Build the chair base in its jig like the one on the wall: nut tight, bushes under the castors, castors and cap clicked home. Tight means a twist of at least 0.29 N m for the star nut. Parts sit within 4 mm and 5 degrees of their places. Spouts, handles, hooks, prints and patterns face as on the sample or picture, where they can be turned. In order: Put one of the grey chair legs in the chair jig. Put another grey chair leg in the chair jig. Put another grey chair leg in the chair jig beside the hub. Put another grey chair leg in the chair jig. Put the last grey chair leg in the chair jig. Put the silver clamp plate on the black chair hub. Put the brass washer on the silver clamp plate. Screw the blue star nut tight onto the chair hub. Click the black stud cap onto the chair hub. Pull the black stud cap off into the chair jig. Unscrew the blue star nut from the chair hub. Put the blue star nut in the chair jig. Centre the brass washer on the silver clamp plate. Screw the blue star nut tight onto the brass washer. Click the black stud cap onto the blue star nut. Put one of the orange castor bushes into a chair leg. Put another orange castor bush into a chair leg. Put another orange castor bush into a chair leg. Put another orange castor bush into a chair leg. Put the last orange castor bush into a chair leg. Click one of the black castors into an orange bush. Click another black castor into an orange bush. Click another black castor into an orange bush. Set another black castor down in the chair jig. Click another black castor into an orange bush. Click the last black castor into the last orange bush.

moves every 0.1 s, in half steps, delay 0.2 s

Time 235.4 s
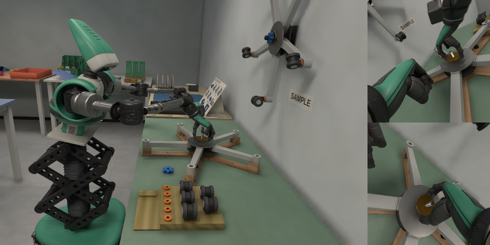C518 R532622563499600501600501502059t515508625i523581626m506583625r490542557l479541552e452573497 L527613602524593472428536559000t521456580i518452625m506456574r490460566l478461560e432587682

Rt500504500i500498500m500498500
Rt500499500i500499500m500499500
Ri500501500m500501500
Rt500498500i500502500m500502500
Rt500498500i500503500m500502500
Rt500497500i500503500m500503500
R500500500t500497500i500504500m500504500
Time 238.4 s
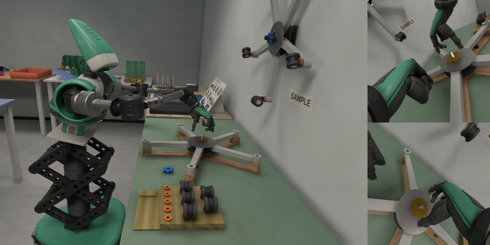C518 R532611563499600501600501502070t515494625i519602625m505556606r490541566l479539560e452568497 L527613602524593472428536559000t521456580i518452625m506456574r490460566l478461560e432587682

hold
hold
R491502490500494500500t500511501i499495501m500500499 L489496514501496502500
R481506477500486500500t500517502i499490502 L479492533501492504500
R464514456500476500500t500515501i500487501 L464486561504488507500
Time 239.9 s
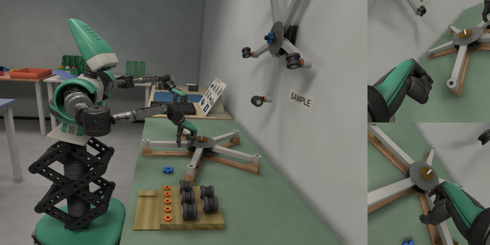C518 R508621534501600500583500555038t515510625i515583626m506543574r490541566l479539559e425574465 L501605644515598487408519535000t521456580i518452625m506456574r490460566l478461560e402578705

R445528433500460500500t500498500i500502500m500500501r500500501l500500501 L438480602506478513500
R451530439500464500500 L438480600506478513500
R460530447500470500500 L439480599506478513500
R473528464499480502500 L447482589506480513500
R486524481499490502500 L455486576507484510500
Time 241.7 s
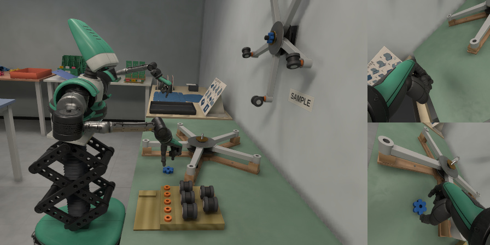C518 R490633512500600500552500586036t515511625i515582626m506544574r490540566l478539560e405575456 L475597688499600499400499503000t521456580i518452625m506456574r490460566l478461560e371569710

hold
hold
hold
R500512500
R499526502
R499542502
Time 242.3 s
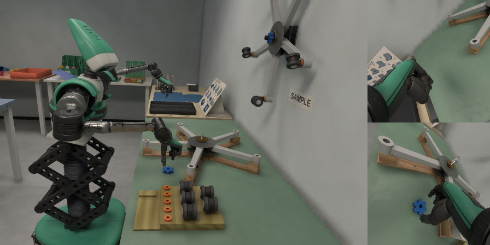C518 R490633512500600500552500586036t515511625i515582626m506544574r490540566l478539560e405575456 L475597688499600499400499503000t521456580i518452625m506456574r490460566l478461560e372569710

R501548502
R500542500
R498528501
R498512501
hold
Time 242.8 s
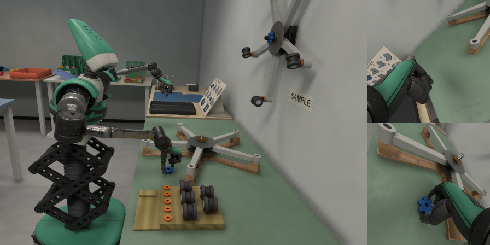C518 R490642513500600500551500586036t515511625i515582626m506544574r490540566l478539560e407577457 L475597688499600499400499503000t521456580i518452625m506456574r490460566l478461560e372569710

hold
R500500500t500503500i500497500
Rt500505500i500495500
Rt500505500i500495500
Rt500504500i500495500
Rt500504500i500495500
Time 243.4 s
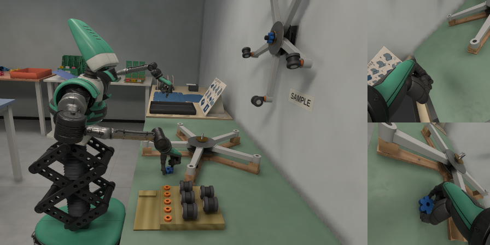C518 R490644513500600500551500586031t515515625i515578626m506544574r490540566l478539560e407577457 L475597688499600499400499503000t521456580i518452625m506456574r490460566l478461560e372569710

Rt500504500i500494500
Rt500504500i500494500
Rt500501500i500498500
Rt500506499i500494499m500500499r500500499l501500499
Rt500512498i501489498m500500497r500500497l501500497
Rt501515497i502485497
Rm500500497r500500497l501500497
Rt501516497i502484496m500500497r500500497l501500497
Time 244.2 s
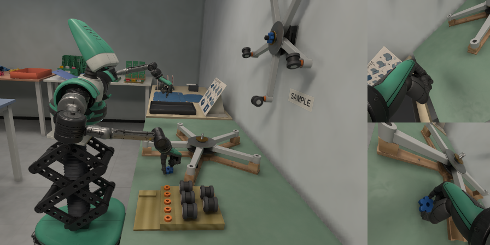C518 R490644513500600500551500586023t515520625i515572626m506544573r490540565l479539559e407577457 L475597688499600499400499503000t521456580i518452625m506456574r490460566l478461560e372569710

Rm500500497
Rm500500497r500500497l500500498
Rm500500497l500500498
R500496500m500500497r500501497l500500498
R501482502
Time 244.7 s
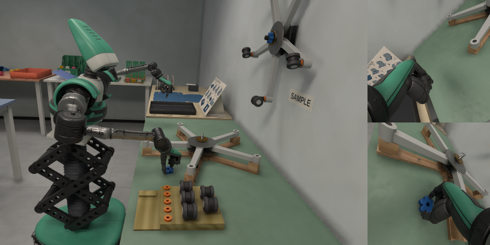C518 R490644513500600500552500586022t515520624i515571625m506544568r490540560l479539554e407577457 L475597688499600499400499503000t521456580i518452625m506456574r490460566l478461560e372569710

R506462507m500500497r500501498l500501499
R522440525
R539426547500498500500e547492518
R555428567500496500500m500501499r499501499l500501499e571490529
R564436577500496500500
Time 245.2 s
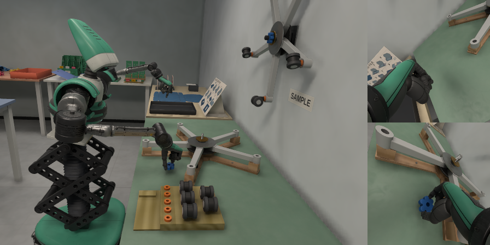C518 R492637515500600500552500586022t515520624i515571625m506544564r490541557l479540552e408577457 L475597688499600499400499503000t521456580i518452625m506456574r490460566l478461560e372569710

R568448584500496500500
R571450585500496500500 L500498500
R570454588500496500500
R570454588500496500500
R571456587499496498500e577480584
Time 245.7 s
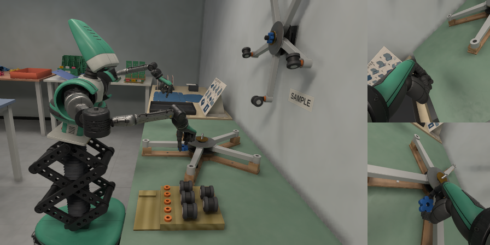C518 R508622534499600500549500587023t515520624i515571625m506545563r490542556l478541551e429575468 L476597688499600499400499503000t521456580i518452625m506456574r490460566l478461560e372569710

R571458585499496498500
R565464579
R553476568501498498500
R538490545501498498500
R521504523
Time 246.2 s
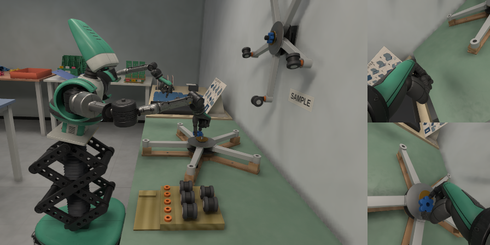C518 R526611556499600500545501589023t515520624i515571625m506545563r490542556l478541551e448571490 L475597688499600499400499503000t521456580i518452625m506456574r490460566l478461560e372569710

R509508508
hold
hold
hold
hold
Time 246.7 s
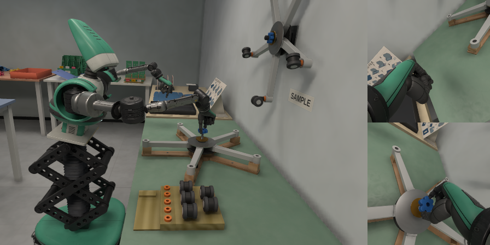C518 R532611562499600501545500590023t515520624i515571625m506545563r490542556l478541551e452571498 L475597688499600499400499503000t521456580i518452625m506456574r490460566l478461560e372569710

R500502500499500498500
R500504500
R498508501
R498510501
R500512500
R500510500
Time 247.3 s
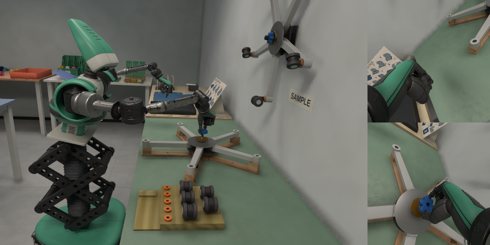C518 R532612562500600500545500589023t515520624i515571625m506545563r490542556l478541551e452572498 L475597688499600499400499503000t521456580i518452625m506456574r490460566l478461560e372569710

hold
hold
hold
R500508500
R500518500
R499524498
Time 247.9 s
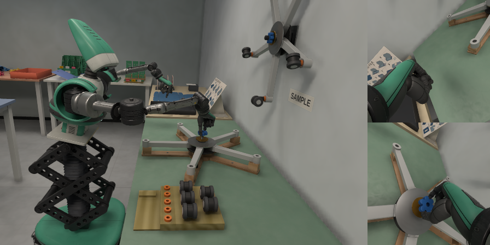C518 R532614562500600500545500589023t515520624i515571625m506545563r490542556l478541551e452573498 L475597688499600499400499503000t521456580i518452625m506456574r490460566l478461560e372569710

R499520498500502500500
R500510500500520500500e494492487
R500502500500540500500t502516497r500501499l500501500
R500502500500564500500
R500502500500578500500t503511498i501490498
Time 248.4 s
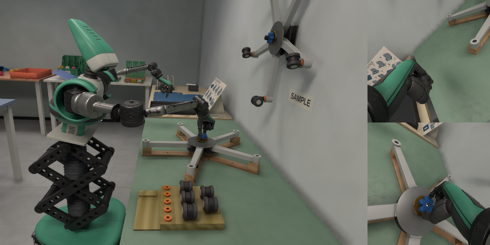C518 R532618562500600500549500587023t515520624i515571625m506545563r490542556l478541551e452574497 L475597688499600499400499503000t521456580i518452625m506456574r490460566l478461560e372569710

R500502500500584500500t503513498i501488498
R500502500500580500500t503514497i501487497
R500500500499554498500t503516497i502485497e502478508
hold
hold
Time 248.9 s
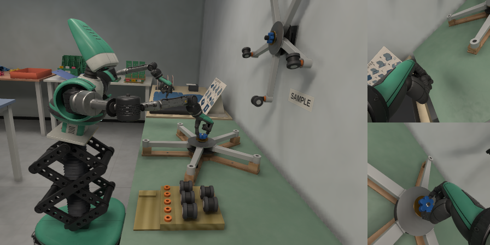C518 R532618562500600500591500541023t515520624i515571625m506545563r490543556l478542551e449567493 L475597688499600499400499503000t521456580i518452625m506456574r490460566l478461560e372569710

hold
R496502499501500502500t501508499i500492499
R491502496t499500500i499500500
R488502495t500499500i500501500
R486502494t501497500
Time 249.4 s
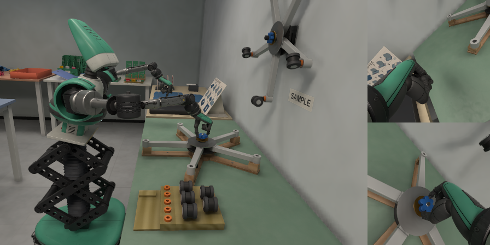C518 R532618562501600500595499532023t515520624i516572626m506545563r490543556l478542551e449566493 L475597688499600499400499503000t521456580i518452625m506456574r490460566l478461560e372569710

R486502487t501496500i501499500
R487502479500498500500t500496500i501498499
R489504468501496502500t500492500i501501499m500499504r500499504l501498502
R485504463501496502500t500493500i500501499m500499506l500499503
R477502465501496502500t500495500m500500507r500497504l501498505
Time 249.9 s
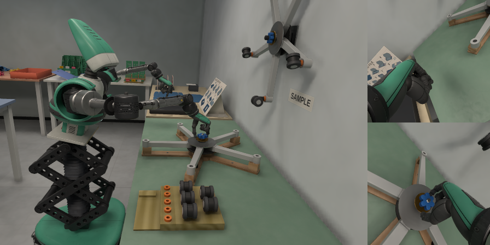C518 R529618561501600501595499533032t515517624i516583626m506545563r490543556l478542551e448566490 L476598688499600499400499503000t521456580i518452625m506456574r490460566l478461560e372569710

R469500474500494500500i499494500m500500506r500499505l500499504
R463500486498494501500i500491500m500500505r500499505
R459500502498494501500i501488501m500500504r500500504l500500502
R461500518501494502500i503487501e493492492
R470500532501492502500i504489501l501500502
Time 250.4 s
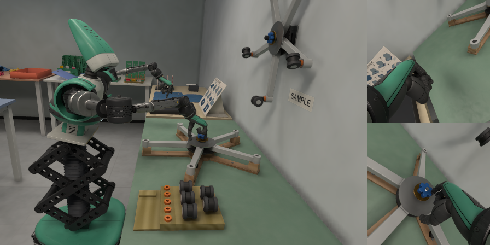C518 R524618553501600501593499536042t515510624i512591624m506544572r490540563l478540557e443567482 L476597687499600499400499503000t521456580i518452625m506456574r490460566l478461560e372569710

R482500539501492502500r500500501
R495502541498492501500
R510502535498492501500i502504500
R521502529500492500500i501508500
R531502520500494500500i500510500
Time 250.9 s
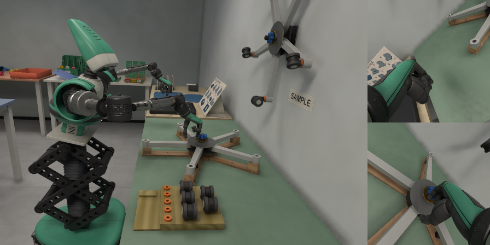C518 R519618560501600501591499541033t515510624i516573625m506544574r490540566l479540559e443566483 L475597688499600499400499503000t521456580i518452625m506456574r490460566l478461560e372569710

R538500508500496500500i499513501
R541500492500496500500i498513501
R537502479500496500500i498510500
R528500469500496500500i498506499
R518498463500496500500i497502499
